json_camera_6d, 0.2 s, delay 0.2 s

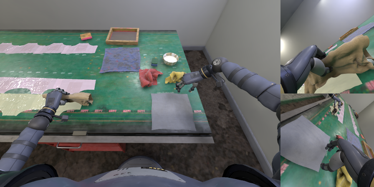R 274 -21 706, -3 57 82, -100 -5 -1, 54, tips 15 12 124, 24 81 126, 6 81 125, -10 40 66, -22 39 59. L -442 12 697, -1 -12 99, 0 99 12, 12, tips 14 -23 125, 21 -51 126, 3 -49 126, -12 -65 121, -27 -55 109. Base. Head 0 55. Camera 1500, 0 -57 -82
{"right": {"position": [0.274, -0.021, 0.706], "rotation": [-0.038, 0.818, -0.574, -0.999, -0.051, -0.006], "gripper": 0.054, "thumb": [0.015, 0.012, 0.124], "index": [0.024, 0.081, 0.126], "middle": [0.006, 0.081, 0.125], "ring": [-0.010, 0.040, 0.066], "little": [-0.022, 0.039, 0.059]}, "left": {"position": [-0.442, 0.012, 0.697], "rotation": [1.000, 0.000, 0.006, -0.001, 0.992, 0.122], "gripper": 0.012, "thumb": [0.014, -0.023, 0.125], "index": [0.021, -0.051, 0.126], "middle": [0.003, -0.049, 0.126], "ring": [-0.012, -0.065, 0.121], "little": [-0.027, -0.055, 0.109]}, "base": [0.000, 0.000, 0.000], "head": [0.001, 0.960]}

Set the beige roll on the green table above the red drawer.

{"right": {"position": [0.274, -0.021, 0.706], "rotation": [-0.038, 0.818, -0.574, -0.999, -0.051, -0.007], "gripper": 0.054, "thumb": [0.015, 0.012, 0.124], "index": [0.024, 0.081, 0.126], "middle": [0.006, 0.082, 0.125], "ring": [-0.010, 0.040, 0.065], "little": [-0.021, 0.039, 0.059]}, "left": {"position": [-0.442, 0.016, 0.699], "rotation": [1.000, -0.005, 0.000, 0.005, 0.993, 0.121], "gripper": 0.000, "thumb": [0.016, -0.042, 0.120], "index": [0.020, -0.039, 0.121], "middle": [0.004, -0.043, 0.124], "ring": [-0.012, -0.065, 0.121], "little": [-0.027, -0.055, 0.109]}, "base": [0.000, 0.000, 0.000], "head": [0.000, 0.960]}
